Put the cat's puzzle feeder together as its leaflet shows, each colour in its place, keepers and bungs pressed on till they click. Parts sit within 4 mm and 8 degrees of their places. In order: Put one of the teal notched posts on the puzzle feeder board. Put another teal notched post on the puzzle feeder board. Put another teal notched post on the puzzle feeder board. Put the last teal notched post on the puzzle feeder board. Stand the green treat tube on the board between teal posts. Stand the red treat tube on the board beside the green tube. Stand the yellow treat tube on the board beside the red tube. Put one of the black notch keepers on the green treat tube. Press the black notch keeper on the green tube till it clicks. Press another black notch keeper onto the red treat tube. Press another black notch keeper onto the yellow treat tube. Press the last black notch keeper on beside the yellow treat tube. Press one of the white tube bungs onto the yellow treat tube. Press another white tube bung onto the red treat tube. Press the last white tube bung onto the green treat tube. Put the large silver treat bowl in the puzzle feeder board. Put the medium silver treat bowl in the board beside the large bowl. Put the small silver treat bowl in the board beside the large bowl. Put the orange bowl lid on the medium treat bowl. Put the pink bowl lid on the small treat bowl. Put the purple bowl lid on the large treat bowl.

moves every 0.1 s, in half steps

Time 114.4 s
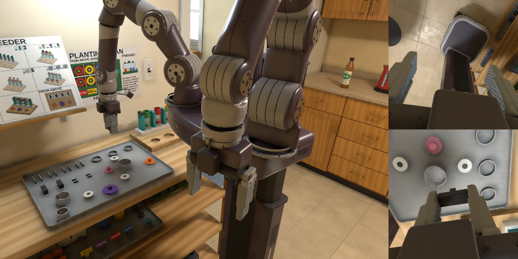C525 R418618502499600499433500574038e441495495 L513581348500600500420500560094e542472386

R558498598
R558500598504500498500
R558500598
R556498599
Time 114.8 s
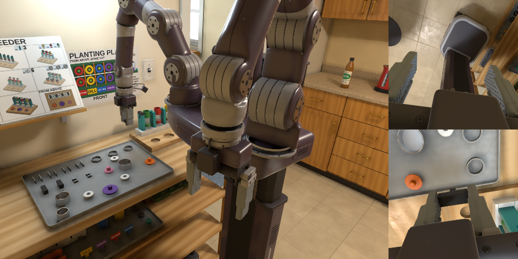C525 R431618525500600499433501574038e450495509 L513581348500600500420500560094e542472386

R555498598
R558500598
R558500598
R555498598
